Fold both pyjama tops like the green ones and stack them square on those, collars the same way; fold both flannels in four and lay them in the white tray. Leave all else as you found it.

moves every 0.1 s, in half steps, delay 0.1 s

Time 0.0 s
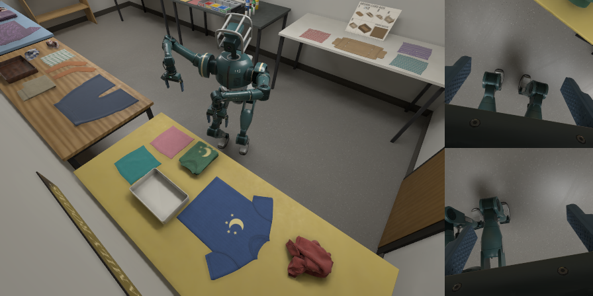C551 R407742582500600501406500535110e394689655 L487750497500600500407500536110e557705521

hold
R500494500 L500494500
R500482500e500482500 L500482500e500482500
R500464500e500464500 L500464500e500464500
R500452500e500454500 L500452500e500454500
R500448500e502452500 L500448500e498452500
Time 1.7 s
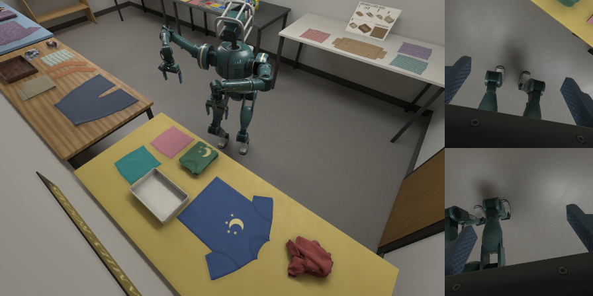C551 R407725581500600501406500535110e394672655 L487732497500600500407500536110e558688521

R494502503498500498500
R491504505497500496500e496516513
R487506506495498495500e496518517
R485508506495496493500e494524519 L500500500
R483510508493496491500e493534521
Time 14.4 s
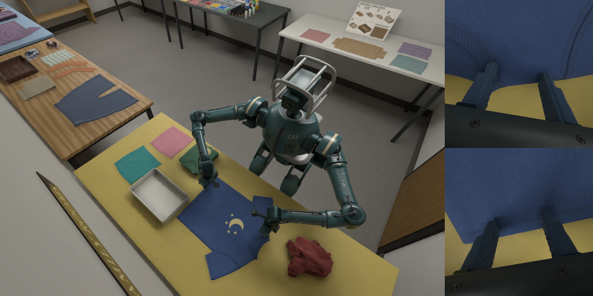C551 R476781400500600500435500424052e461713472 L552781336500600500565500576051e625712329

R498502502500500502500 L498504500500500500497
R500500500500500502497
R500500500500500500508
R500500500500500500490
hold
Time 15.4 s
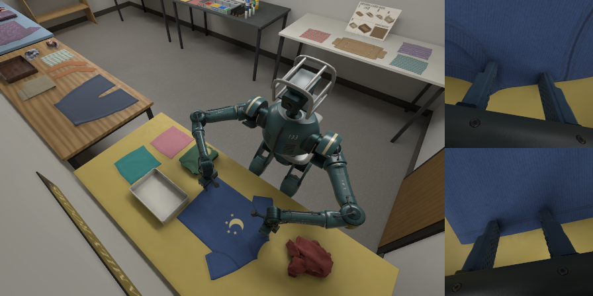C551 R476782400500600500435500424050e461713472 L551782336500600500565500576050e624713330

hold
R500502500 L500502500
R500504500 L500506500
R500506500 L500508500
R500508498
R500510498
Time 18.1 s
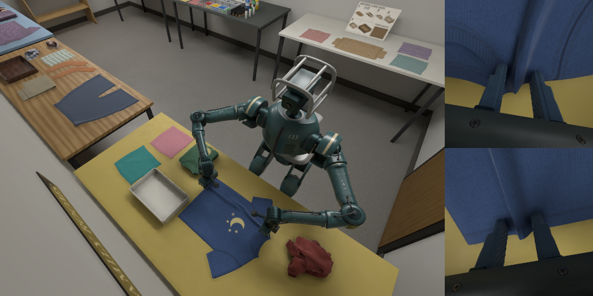C551 R476783400500600500435500424030e461714472 L551782336499600499565501576029e625713330

R500508500500500500496 L502506500502500498496
L502508500
R500508502
hold
R500508502502500500496 L502508500500500498496
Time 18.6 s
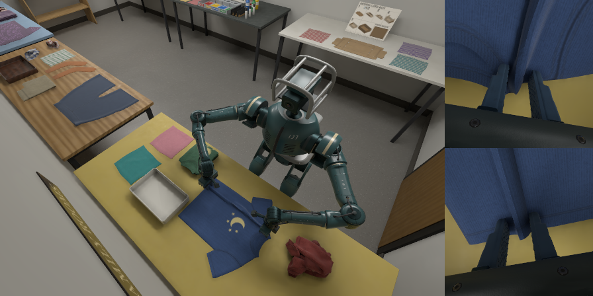C551 R476783400500600500435499424026e461714472 L551782336500600500565500576026e625713330

hold
hold
hold
R500508500500500498495 L500508502502500500496
hold
hold
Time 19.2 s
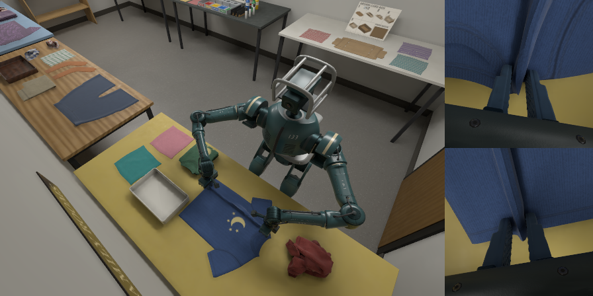C551 R476783400500600500435500424018e461714472 L551782336500600500565501576018e625713330

hold
R500508502500500500496 L502506500500500498495
hold
L502508502
R500508502502500500500
R500508502502500500493 L502508500502500500493
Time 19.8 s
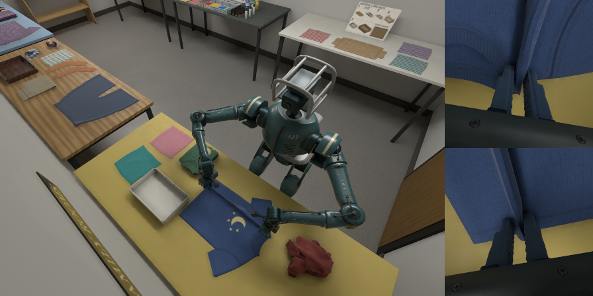C551 R476783400500600499435499424014e461714472 L551782336500600499565501576013e625713330

R500508502502500500493 L502508500502500500493
hold
hold
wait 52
R500496500 L502496500
R500482500 L502482500
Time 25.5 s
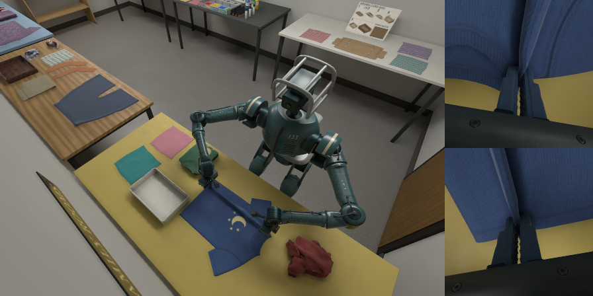C551 R476783400500600500435500424005e461714472 L551782336499600500565501576005e625713330

R500462498 L502464498500498498500
R499446496498500500500 L503448495
R501440496494500503500 L503442495496500503500
R501440496491500507500 L503442495491500507500
R502440498491500507500 L503442495489500508500
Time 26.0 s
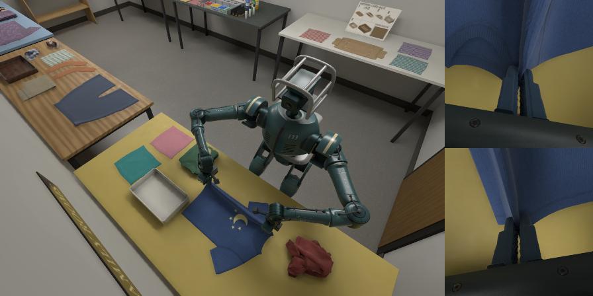C551 R476771399498600498435497424005e460710473 L552770335499600498564503576005e626709329

R501440496491500507500 L503440494489500508500
R501442496491500509500 L503442495491500507500
R504442497489500510500 L503442495491500509500
R504442499491500507500 L504442497491500507500
R504442499491500507500e501472510 L504440499491500507500e515470504
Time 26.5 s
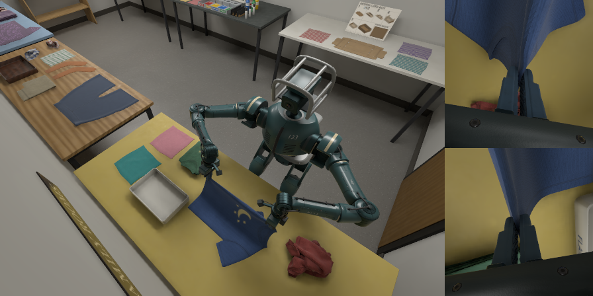C551 R477754398490599488436484425005e460704476 L553754334490599488564515576005e632703330

R504442501491500507500e502470512 L504442501491500507500
R507440505493500507500 L507442505491500507500
R507442509493500507500 L507442507493500505500
R508442511493500507500 L509442509493500505500
R508442513493500507500 L510442511491500507500
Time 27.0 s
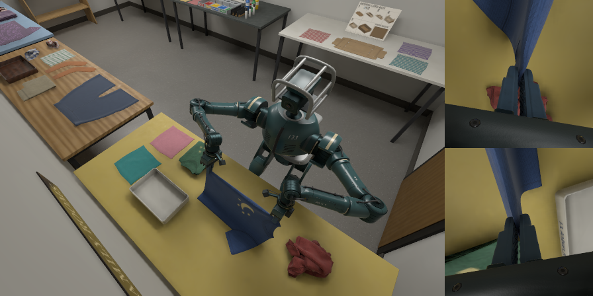C551 R478739400483597481437474426005e461697479 L554738335484597481562525574005e635696331

R510442513491500507500 L510442513491500507500
R510444515491500507500 L510444515493500507500
R512444515493500505500 L510444515493500507500
R512444515493500505500 L512446515493500505500
R512444515493500507500 L512446515493500505500
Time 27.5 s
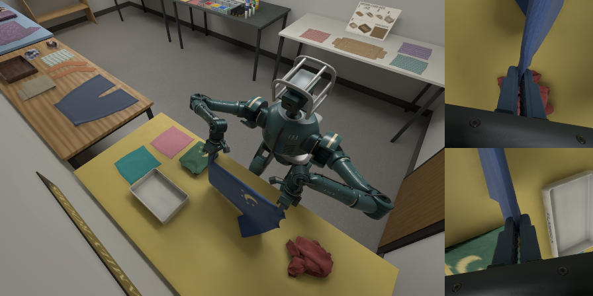C551 R481723403478594473439465429005e461692483 L557722339477594473560535572005e639691332

R512446516495500505500e508472511 L512446515493500505500e509472509
R515446518495500505500 L514446516495500505500
R515446520495500505500 L517446518495500505500
R517448520495500505500 L517446520495500505500
R519448522495500505500 L519448520494500503500
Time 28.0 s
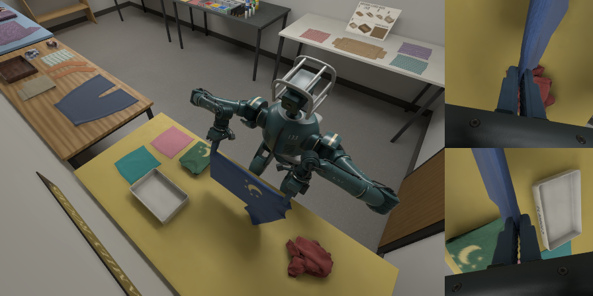C551 R485708408473591468441458431005e463686485 L561708343473591468559542569005e641684335

R519450522497500505500 L517450522494500503500
R515458518496500503500 L515460518496500503500
R510472513 L512472513498500502500
R505486507 L505484507
R502496502500500502500
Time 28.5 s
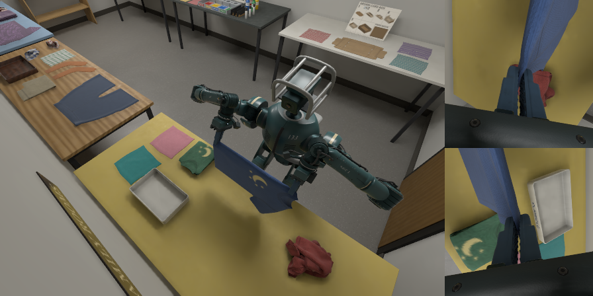C551 R489697412470589465442454433005e465681487 L565697348470589465557546568005e642680336

hold
hold
hold
R495508495 L497510494
R490516489502500498500 L492518489
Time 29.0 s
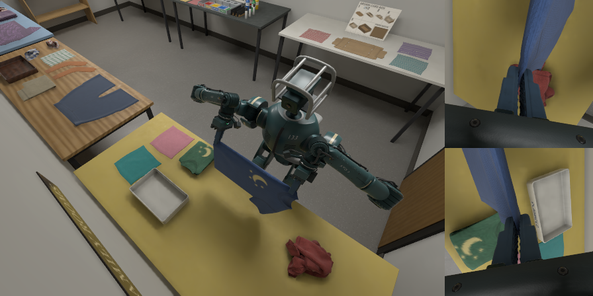C551 R489697412470588465443453433005e465680486 L565697348470589465557546568005e642679337

R486526484 L485528482502500498500
R481534480504500497500 L481534478504500497500
R479536477504500497500 L479536477504500497500
R478534475504500497500 L480536474504500497500e495512495
R478534475504500497500 L478536473e495512495
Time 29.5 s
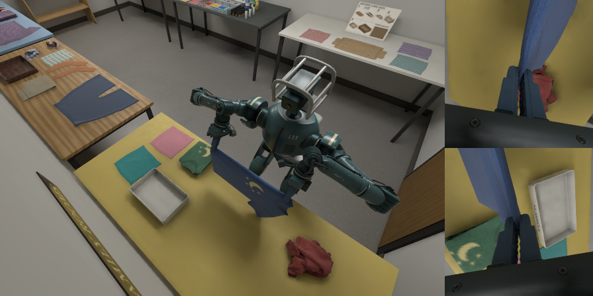C551 R484705407472590467442457431005e464684485 L560705343472590467558543569005e640683335

R478534473 L478534473502500498500e489514493
R478534473502500498500 L478534475504500497500e487514494
R476534473504500497500 L476534473504500497500
R476532473504500497500e498508488 L476534473504500497500
R476532471502500498500 L476532473
